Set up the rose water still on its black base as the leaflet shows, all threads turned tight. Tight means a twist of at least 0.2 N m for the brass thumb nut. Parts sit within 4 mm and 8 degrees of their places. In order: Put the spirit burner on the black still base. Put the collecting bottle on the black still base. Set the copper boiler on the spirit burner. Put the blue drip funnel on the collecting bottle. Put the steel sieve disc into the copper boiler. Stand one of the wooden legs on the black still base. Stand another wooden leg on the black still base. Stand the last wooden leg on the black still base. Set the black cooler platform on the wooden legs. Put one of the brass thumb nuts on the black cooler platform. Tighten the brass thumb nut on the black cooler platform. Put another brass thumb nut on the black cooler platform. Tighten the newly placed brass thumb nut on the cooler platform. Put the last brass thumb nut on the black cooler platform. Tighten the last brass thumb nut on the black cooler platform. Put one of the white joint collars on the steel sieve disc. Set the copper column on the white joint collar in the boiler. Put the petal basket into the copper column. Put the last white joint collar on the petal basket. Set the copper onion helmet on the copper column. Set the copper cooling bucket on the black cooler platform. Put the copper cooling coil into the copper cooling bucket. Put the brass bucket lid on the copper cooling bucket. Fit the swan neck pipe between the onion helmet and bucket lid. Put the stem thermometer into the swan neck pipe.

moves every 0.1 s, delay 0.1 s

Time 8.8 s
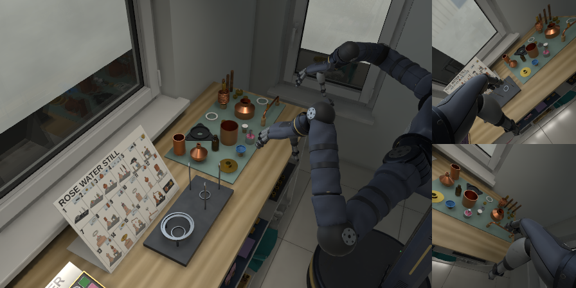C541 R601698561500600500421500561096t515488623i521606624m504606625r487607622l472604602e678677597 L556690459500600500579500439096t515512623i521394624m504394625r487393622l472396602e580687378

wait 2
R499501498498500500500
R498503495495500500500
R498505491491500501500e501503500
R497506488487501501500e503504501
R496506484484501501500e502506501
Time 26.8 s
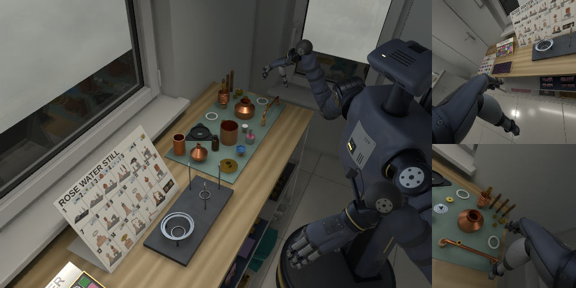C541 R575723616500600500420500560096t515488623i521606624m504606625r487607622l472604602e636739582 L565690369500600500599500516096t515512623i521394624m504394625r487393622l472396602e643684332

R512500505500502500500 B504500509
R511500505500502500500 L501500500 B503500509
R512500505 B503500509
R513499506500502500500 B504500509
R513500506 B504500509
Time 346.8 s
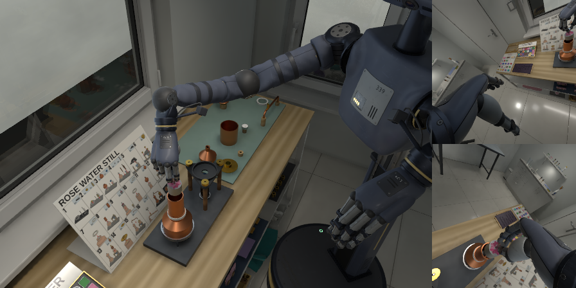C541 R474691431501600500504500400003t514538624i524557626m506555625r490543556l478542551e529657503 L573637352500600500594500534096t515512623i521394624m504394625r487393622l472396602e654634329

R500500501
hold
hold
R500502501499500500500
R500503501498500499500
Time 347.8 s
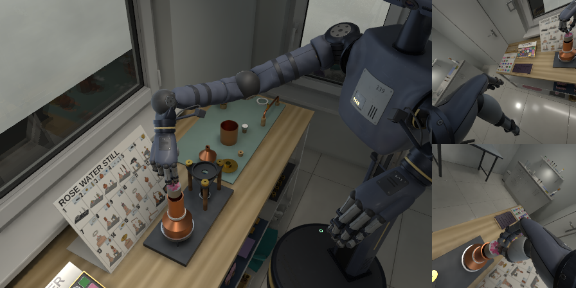C541 R474693431502600497503496400003t514538624i524557626m506555625r490543556l478542551e530659504 L573637353500600500594500534096t515512623i521394624m504394625r487393622l472396602e654634329

R500504501498500499500
R500505501
R500504500i497489496
R500503500
R501503500
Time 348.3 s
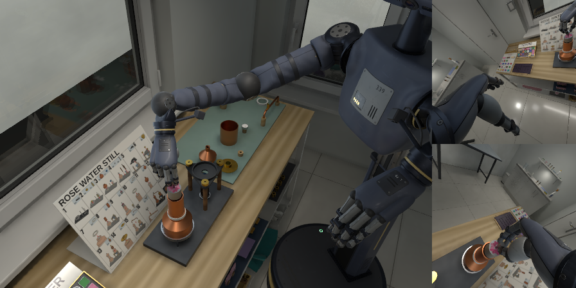C541 R474695432503600495503495400003t514538624i524557626m506555625r490543556l478542551e530660504 L573637353500600500594500534096t515512623i521394624m504394625r487393622l472396602e654634329

R501503500
R500503501
R500504501
R500504500
hold
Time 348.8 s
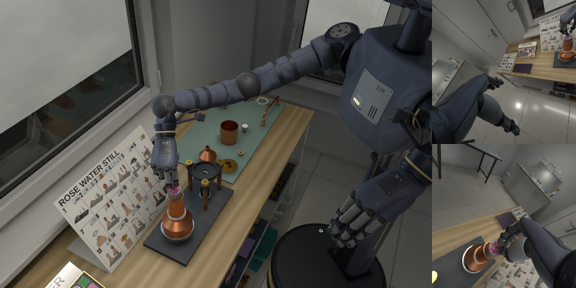C541 R474697432503600495503495400003t514538624i524557626m506555625r490543556l478542551e531661504 L573637353500600500594500534096t515512623i521394624m504394625r487393622l472396602e654634329

hold
hold
R500506500
R500514500t503513496m500497499
R500522500
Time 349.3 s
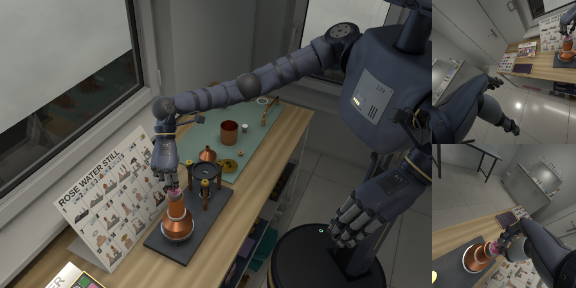C541 R474701432503600495503495400003t514538624i524557626m506555625r490543556l478542551e531662504 L573637353500600500594500534096t515512623i521394624m504394625r487393622l472396602e654634329

R500525500
R500522501
R500515501
R500509500
R500507500
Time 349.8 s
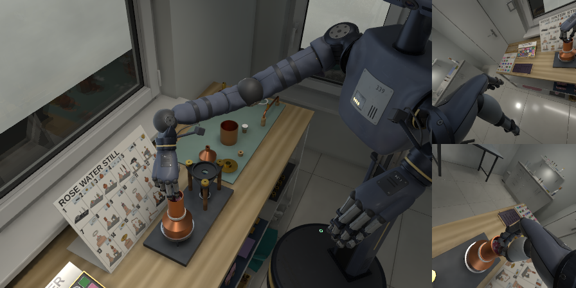C541 R474711432503600495503495400003t514538624i523557626m506555625r490543556l478542551e533665502 L573637353500600500594500534096t515512623i521394624m504394625r487393622l472396602e654634329

hold
R501501500
hold
hold
Rt502510497i499491497
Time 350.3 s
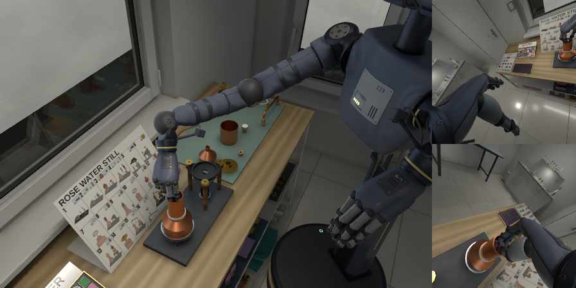C541 R474712432503600495503495400003t514538624i523557626m506555625r490543556l478542551e533665502 L573637353500600500594500534096t515512623i521394624m504394625r487393622l472396602e654634329

Rt501503499i500497499m500499500
Rt500499500i500501500m500501500
Rt500498500i499503500m500503500
Rt500497500i499503500m500504500
Rt500496500i499504500m500505501
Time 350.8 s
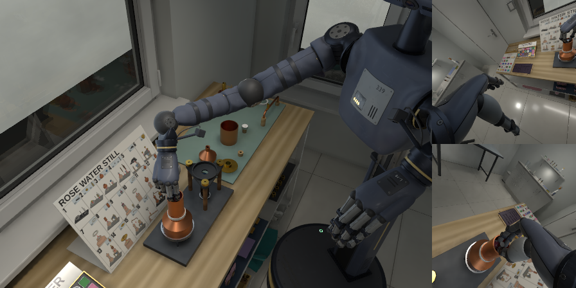C541 R474712432503600495503495400007t514536624i524560626m506556624r490543556l478542551e533665502 L573637353500600500594500534096t515512623i521394624m504394625r487393622l472396602e654634329

Rt500496500m500505501
Rt500495500m500506501
Rt500494501m500506502
Rm500506502
Rt500493501m500506502
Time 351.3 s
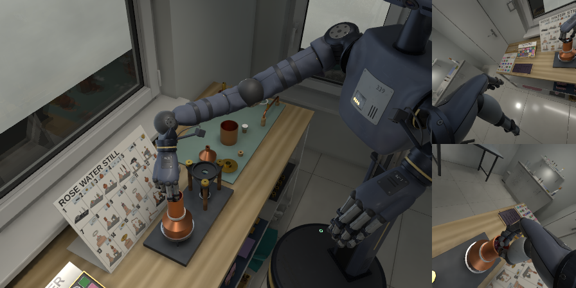C541 R474711432503600495503494400010t514535624i523562626m506558624r490543556l478542551e533665502 L573637353500600500594500534096t515512623i521394624m504394625r487393622l472396602e654634329

Ri501502500m500507502
Rt500492502
R500497501t500492502m500507502
R500492501t500492502
R499490500i500503500m500505502
R499489500t500494501i500501500m500502501
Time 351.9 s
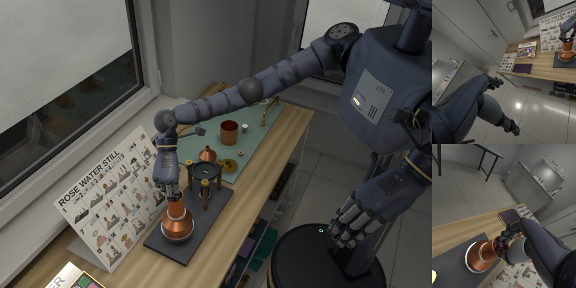C541 R474709432503600495503495400019t514530625i524563626m506565626r490543556l478542551e533664503 L573637353500600500594500534096t515512623i521394624m504394625r487393622l472396602e654634329

R500493500t500498500i500499500m500496499
Rt500503499i500498500r500499502l500499501
Rt501505499i500498500r500498506l500498505
Rm501499500r500498504l500499504
R501498501t500497500i500505500m501506500r500499506l501499506
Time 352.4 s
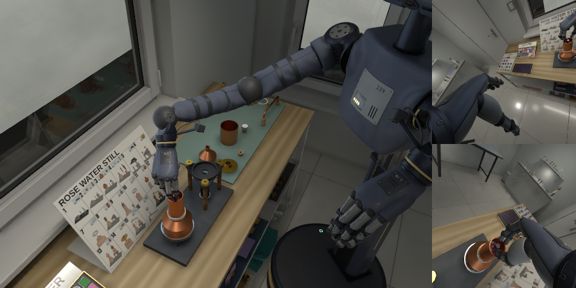C541 R474707432503600495503495400017t515530624i524562626m506562625r490541560l478540554e532664503 L573637353500600500594500534096t515512623i521394624m504394625r487393622l472396602e654634329

R502491503500502500500t500487500i500514500m500514500r500499505
R503484508500504500500t500479500i500521500m500521500l501499504
R508482521500508500500t500480500i500520500m500520500r500500502l500500502
R514484536500511500500
R518490546500513500500
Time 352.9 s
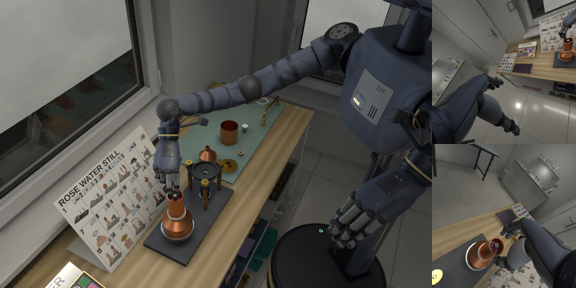C541 R476700438502600495494495400061t515509625i524585626m506585625r490540565l479539559e534670516 L573637352500600501594500534096t515512623i521394624m504394625r487393622l472396602e654634329

R520496550500514500500
R521500551500515499500
R520502550501516499500
R520504550501516499500
R520505550501517499500
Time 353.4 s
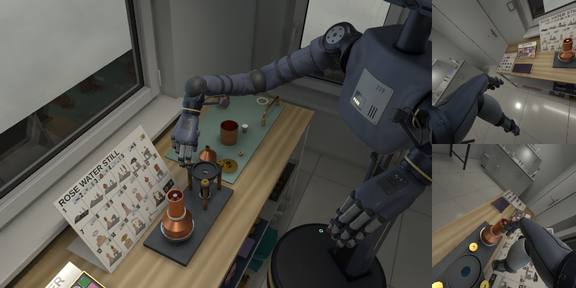C541 R487699465500600495466495406067t515506624i524588626m506588625r490540566l479539560e548679546 L573637353500600501594500534096t515512623i521394624m504394625r487393622l472396602e654634329

R520506550501517500500
R520507550500517500500
R520508550500518499500
R520509550501518499500
R519510549501518499500
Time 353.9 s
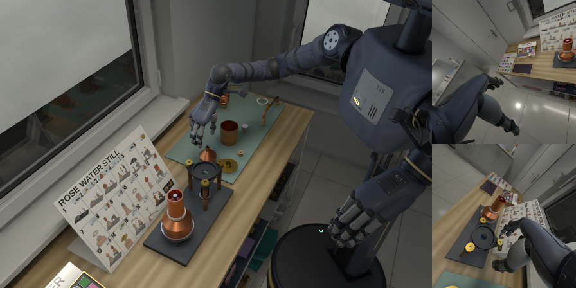C541 R498702493499600495437495423067t515506624i524588626m506588625r490540566l479539560e569676572 L573637353500600500594500534096t515512623i521394624m504394625r487393622l472396602e654634329

R519510548501518499500
R519511548501518499500
R520513549501518500500
R520514549501518500500e551500512
R519515548501518499500
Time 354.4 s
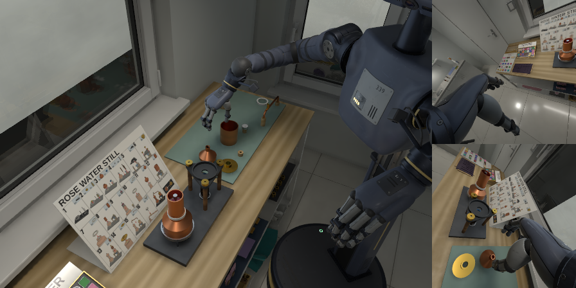C541 R509708520497600497414496449067t515506624i524588626m506588625r490540566l479539560e595670586 L573637353500600501594500534096t515512623i521394624m504394625r487393622l472396602e654634329

R519516549501518499500
R519517549501518499500
R520517549501518499500
R521517549501518499500
R522517549501517499500
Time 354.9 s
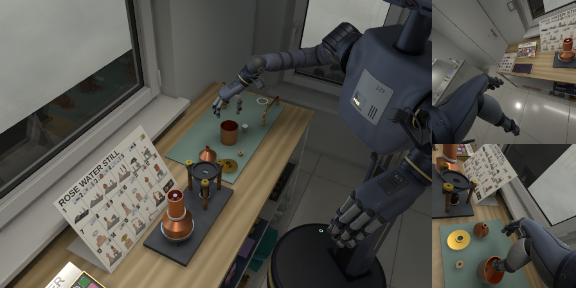C541 R520716547497600498402497481067t515506624i524588626m506588625r490540566l479539560e621673583 L573637353500600500594500534096t515512623i521394624m504394625r487393622l472396602e654634329

R522517548501517499500
R522517547501517499500
R522517547501516499500
R523516546501515499500
R524516546500515499500
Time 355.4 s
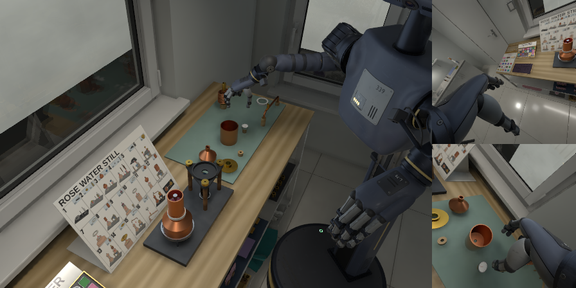C541 R532725573498600499401498513067t515506624i524588626m506588625r490540566l479539560e638674576 L573637353500600500594500534096t515512623i521394624m504394625r487393622l472396602e654634329

R524516546500514499500
R524516546501514500500e514509482
R525516545501513500500e512511481
R526516544500512499500
R525516545500512499500
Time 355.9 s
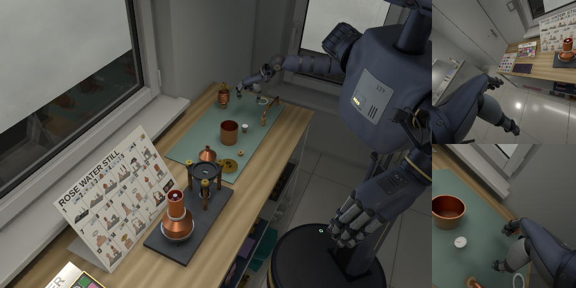C541 R545733596499600500407499536067t515506624i524588626m506588625r490540566l479539560e645676569 L573637353500600500594500534096t515512623i521394624m504394625r487393622l472396602e654634329

R525517545501512500500
R525518544501511500500
R525519543500509500500
R523520540501508500500
R521521536501507499500
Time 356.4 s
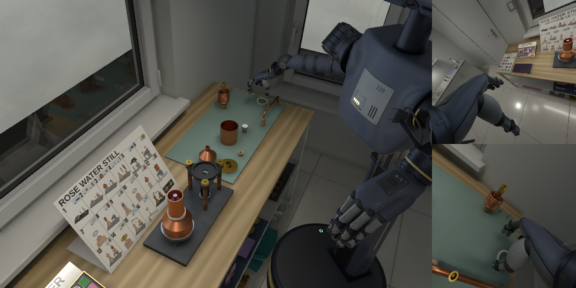C541 R560744623499600499417500556067t515506624i524588626m506588625r490540566l479539560e646675570 L573637353500600500594500534096t515512623i521394624m504394625r487393622l472396602e654634329

R515519525500505499500
R508516513500504500500
R503509505
hold
hold
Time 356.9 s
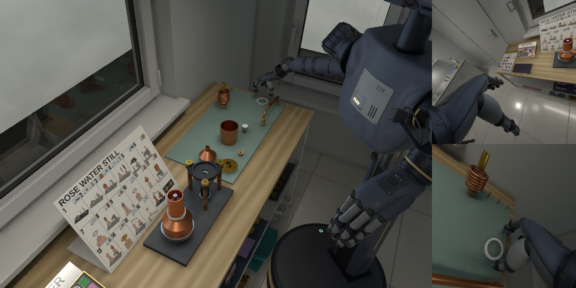C541 R566752633500600499421500562067t515506624i524588626m506588625r490540566l479539560e643676571 L573637353500600500594500534096t515512623i521394624m504394625r487393622l472396602e654634329

hold
R499507500
R499514500
R499517500
R500518500
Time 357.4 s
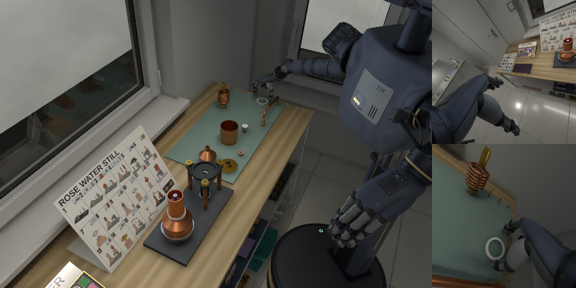C541 R566756632500600500421500562067t515506624i524588626m506588625r490540566l479539560e641678571 L573637353500600500594500534096t515512623i521394624m504394625r487393622l472396602e654634329

R500515500
R500511500
hold
hold
hold
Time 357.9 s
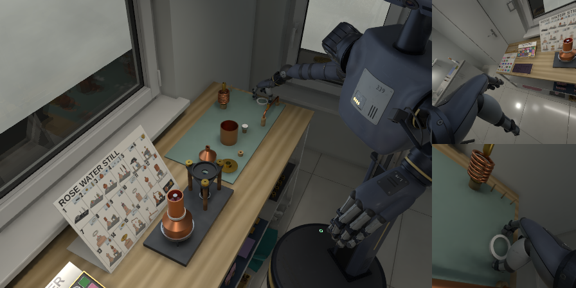C541 R566762633500600500421500562067t515506624i524588626m506588625r490540566l479539560e638680570 L573637353500600500594500534096t515512623i521394624m504394625r487393622l472396602e654634329

Rt500505500i500497500m500496501
Ri500496500m500495501
R500502500t500505500m500495500
Rt500504500i500496500m500495500
Rt500504500i500496500m500495500
R501502500i500496500m500495500
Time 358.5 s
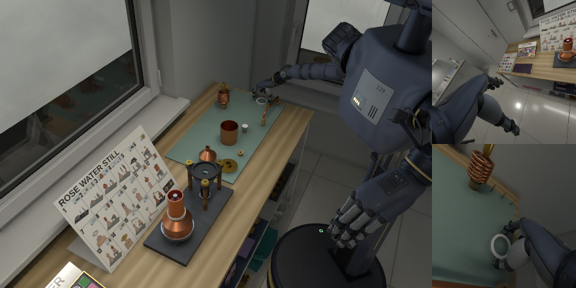C541 R565762633499600500421499562058t514510624i524583626m506585625r490540566l479539560e638680570 L573637352500600500594500534096t515512623i521394624m504394625r487393622l472396602e654634329

Rt501500500i500501500
Ri500501500m500495500
Rm500495500
Rm500495500
Rm500495500
Rm500494500
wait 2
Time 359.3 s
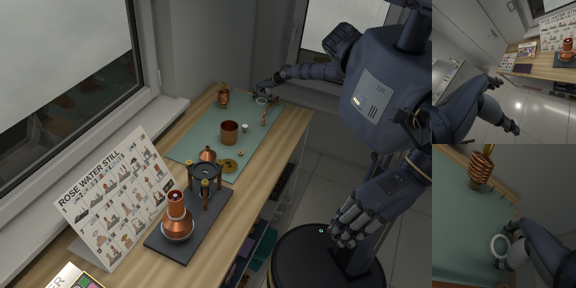C541 R565762633499600500421499562057t515510624i524583626m506582626r490540566l479539560e638680570 L573637353500600500594500534096t515512623i521394624m504394625r487393622l472396602e654634329

Rt500501500m500499500
Rt500507500i500497500m500496499l500500499
Rt500512499i500495499m500493498r500500497l500500497
Rt501515498i499493499m500491498l501500497
R501500500r500500497
R500493500t501515499i499493500m500491499r500500497l501501498
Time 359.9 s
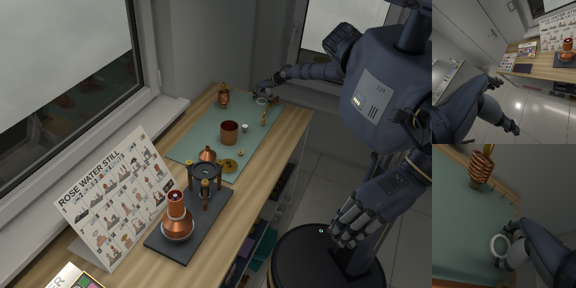C541 R566762632500600500421500562054t515512624i523581625m506580625r490540563l479539557e639680570 L573637353500600500594500534096t515512623i521394624m504394625r487393622l472396602e654634329

R498483498500499500500l501500498
R494471489500498500500r500500497l500500498
R490464479500497500500r500500497l500500498
R485464470500496500500
R481467465500495500500t500516498i500493499r500501498l500501498
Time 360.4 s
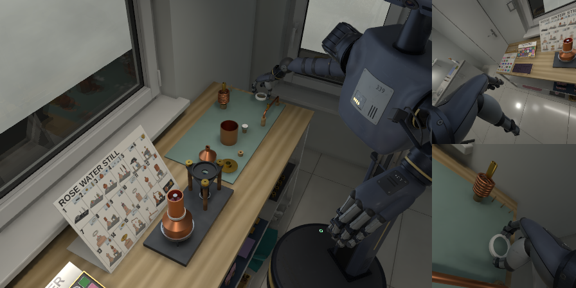C541 R562748626500600500419500559053t516512625i523581626m506580626r490540559l479540554e644677570 L573637353500600500594500534096t515512623i521394624m504394625r487393622l472396602e654634329

R479471462500494500500
R477474461499494500500
R477476460499494500500r499501499l500501499
R477477458499493500500
R477478458500493500500
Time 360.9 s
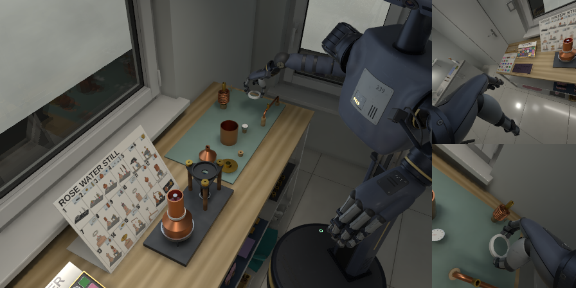C541 R549732602500600500412500548053t515512625i524580625m506580626r490542557l478541551e647677567 L573637353500600500594500534096t515512623i521394624m504394625r487393622l472396602e654634329

R477479458500492500500r500501499
R477480457499492500500
R477481457499492500500
R478482456500491500500
R478483455500491500500
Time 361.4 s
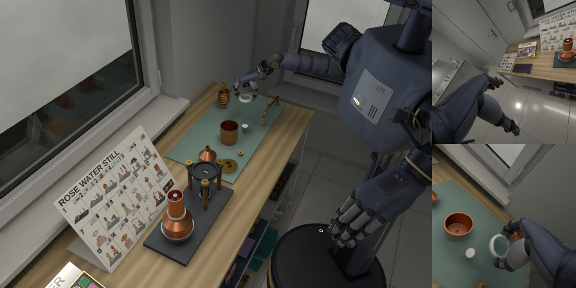C541 R536721578500600501406499534053t515512625i524580625m506580626r490543556l478542551e639680570 L573637353500600500594500534096t515512623i521394624m504394625r487393622l472396602e654634329

R478485455499491500500
R478486454499491500500
R479487454500491500500
R479488454500490500500
R479490453500490500500
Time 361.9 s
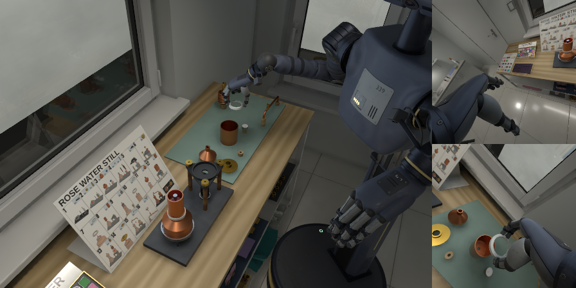C541 R524713553500600501402499517053t515512625i524580625m506580626r490543556l478542551e623684573 L573637353500600500594500534096t515512623i521394624m504394625r487393622l472396602e654634329

R480491452499490500500
R481492451499490500500
R481494451500490500500
R481495452500490500500
R481495451499490500500
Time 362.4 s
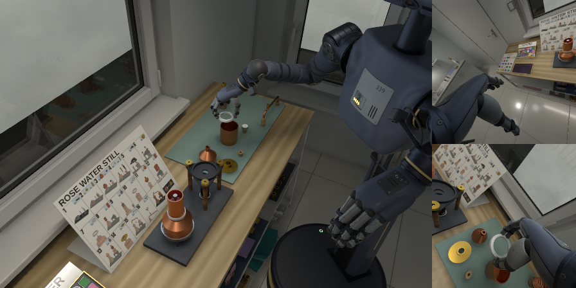C541 R513709526500600501400500498053t515512625i524580625m506580626r490543556l478542551e599688572 L573637353500600500594500534096t515512623i521394624m504394625r487393622l472396602e654634329

R481495451499490500500
R480495452499490500500
R480495451499491500500t502516498
R481495451499491500500
R481495451500490500500
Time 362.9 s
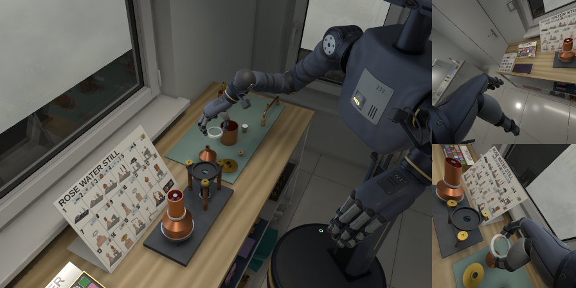C541 R502707499500600500402500480053t516512625i524581625m506580626r490543556l478542551e576692557 L573637353500600500594500534096t515512623i521394624m504394625r487393622l472396602e654634329

R481495452500491500500
R480495452499491501500
R480496452499491501500
R481496452499492500500
R480495451499492500500
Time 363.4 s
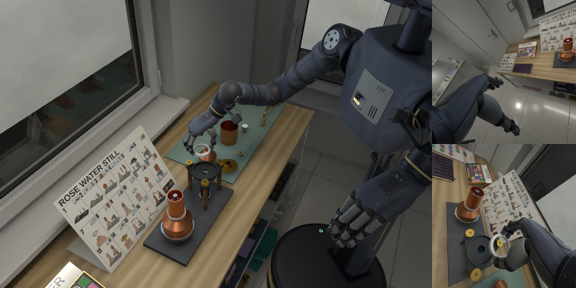C541 R491704472501600500407501464053t516512625i524581625m506580626r490543556l478542551e558692537 L573637353500600500594500534096t515512623i521394624m504394625r487393622l472396602e654634329

R480496451499493501500
R480497452500493501500
R480497452500493500500
R480498452499494500500
R482500454499495501500e483482468
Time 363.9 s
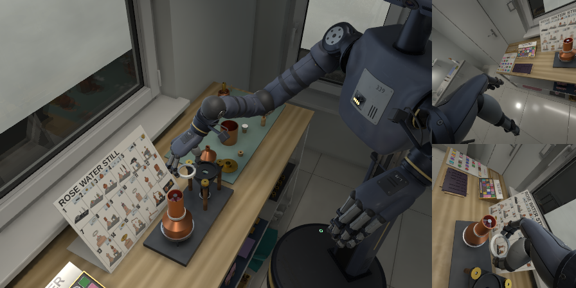C541 R480703445501600501413501451053t516512625i524581625m506580626r490543556l478542551e546685515 L573637353500600500594500534096t515512623i521394624m504394625r487393622l472396602e654634329

R484503459499496501500e483480475
R487506471499497501500t500515498e490486481
R492508483e497494487
R497505493
R499501499499500500500
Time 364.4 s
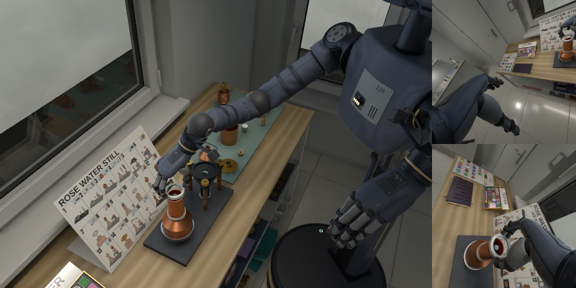C541 R474705431500600501415500447053t516512624i524581625m506580626r490543556l478542551e541678505 L573637352500600500594500534096t515512623i521394624m504394625r487393622l472396602e654634329

hold
hold
R500501500
R500503501
R501505501500500501500
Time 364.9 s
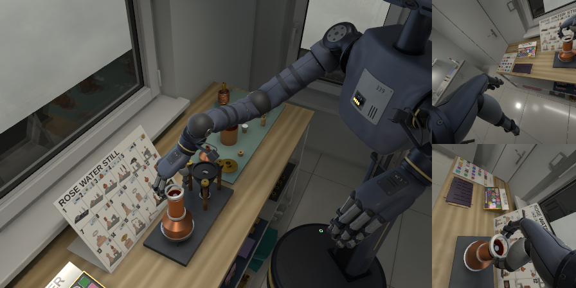C541 R474706431500600500415500447053t516512624i524580625m506580626r490543556l478542551e542678505 L573637353500600500594500534096t515512623i521394624m504394625r487393622l472396602e654634329

R501505502
R500504502
R500505501
R500506501
R501505500
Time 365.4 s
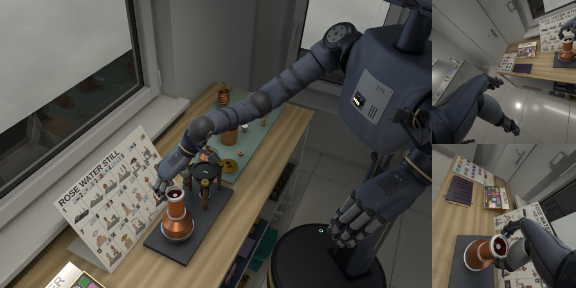C541 R474709431499600500415499447053t516512624i524580625m506580626r490543556l478542551e543680506 L573637353500600500594500534096t515512623i521394624m504394625r487393622l472396602e654634329

R500504500
R500503500
R500503501
R500503500
R500503500
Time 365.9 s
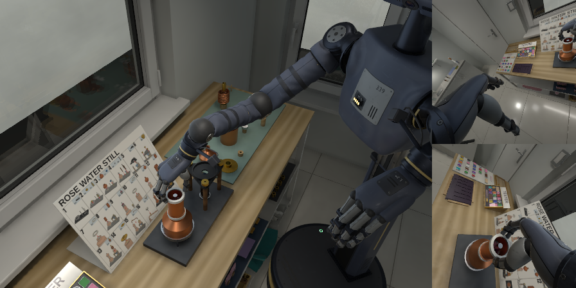C541 R474710431499600500415499447053t516512624i524580625m506580626r490543556l478542551e543680506 L573637353500600500594500534096t515512623i521394624m504394625r487393622l472396602e654634329

Rt499516498
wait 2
Rt500508499i499497500m500496499
Rt501500500i500501500m500499500
Rt500499500i500502500m500501500
Rt500498500i500503500m500503500
Rt500497500i500503500m500504500
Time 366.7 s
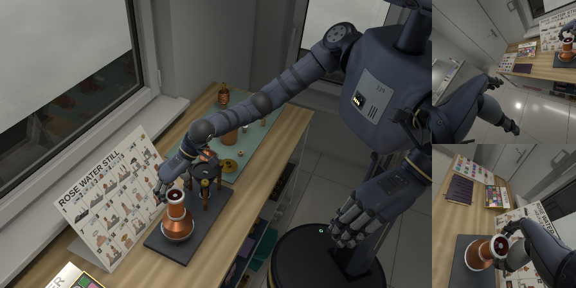C541 R474711431499600500415499447057t515510624i524582625m506581626r490543556l478542551e543681506 L573637353500600500594500534096t515512623i521394624m504394625r487393622l472396602e654634329

hold
Rt500499500m500502500r500498502l500499502
Rr500498506l500499503
Rt500501500l501497504
Rl501499505
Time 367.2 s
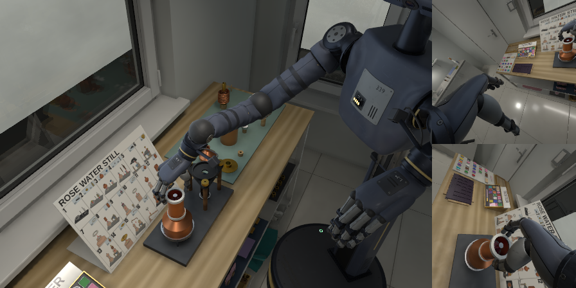C541 R474711431499600500415499447062t515508624i524585625m506585626r490541559l478541553e543681506 L573637353500600500594500534096t515512623i521394624m504394625r487393622l472396602e654634329

R500497500r500500502
R500492500r500500502l500500503
R500489501r500500502
R500489501r500500502l500500502
R500492500r500500502
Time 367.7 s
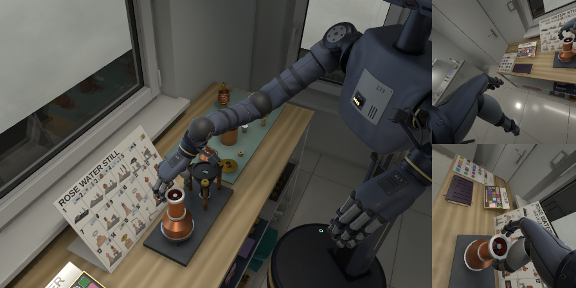C541 R474708431499600500415499447061t515508624i524585625m506585626r490540564l479539559e542680506 L573637353500600500594500534096t515512623i521394624m504394625r487393622l472396602e654634329

R500496500
hold
hold
R501493502t500505500i500495500m500496500
R502486507t500513500i500488500m500488500
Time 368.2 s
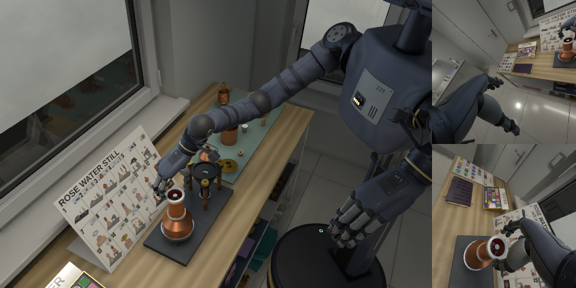C541 R474706431499600500415499447061t515509624i524584625m506585626r490540566l479539560e542679506 L573637353500600500594500534096t515512623i521394624m504394625r487393622l472396602e654634329

R506487520i500488500m500488500
R511491533500501500500t500506500i500497500m500496500
R514498542500502500500t500510498i499495499m500495498r500500499l500500499
R515503547500502500500t500501500i500497500m500496500r500500501
R515507549500502499500i500499500m500499500r500500501
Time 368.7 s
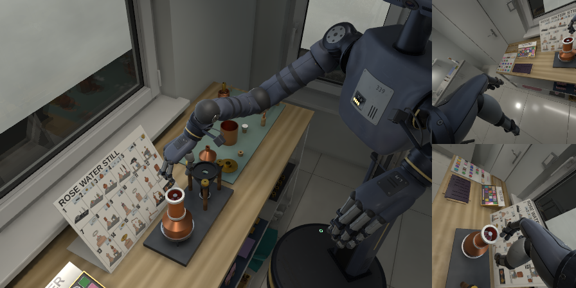C541 R479701447498600500414498449033t515524623i523572625m506572625r490540565l478539559e546684522 L573637353500600500594500534096t515512623i521394624m504394625r487393622l472396602e654634329

R514510548500503499500t501514497i499493499m500493498r500500499l501500499
R513513547501503499500t500501500i500499500m500499500r500499500l501500501
R513516546501503499500t500508498i500495499m500495499r500500499l501500500
R512519546500503499500t499493502i501503501m500503502r500500501l500500501
R511521546500503499500m500502501
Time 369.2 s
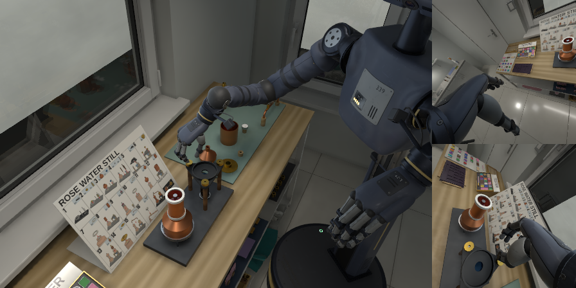C541 R487708473499600500411499454022t515530623i523567624m506567624r490540566l479539559e558688545 L573637353500600501594500534096t515512623i521394624m504394625r487393622l472396602e654634329

R510521545500503500500m500503501
R510522544500503500500
R509523544500503500500
R509524544500503499500
R509525544
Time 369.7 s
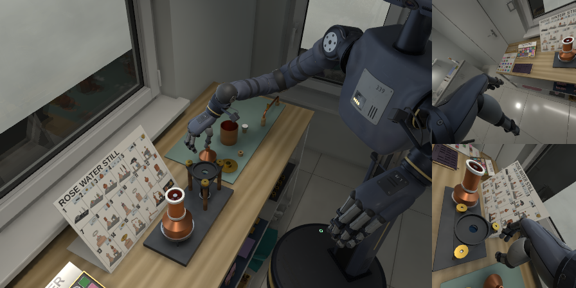C541 R492720498499600500409499459031t515524625i524570626m506570625r490540566l479539560e573686564 L573637353500600501594500534096t515512623i521394624m504394625r487393622l472396602e654634329

R508525543500502500500
R507524540500503500500e522487524
R507522536
R505516527
R503511517501501500500
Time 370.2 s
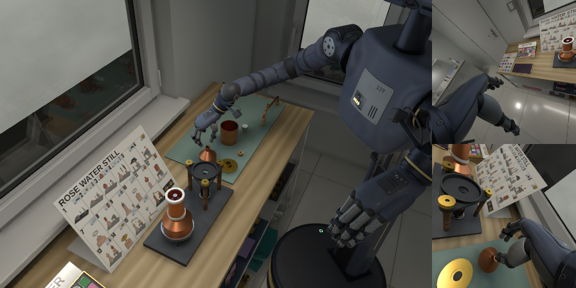C541 R497733520500600500407500462031t515524625i524570626m506570625r490540566l479539560e585680576 L573637353500600500594500534096t515512623i521394624m504394625r487393622l472396602e654634329

R502506508
hold
hold
R500500500
R500501500
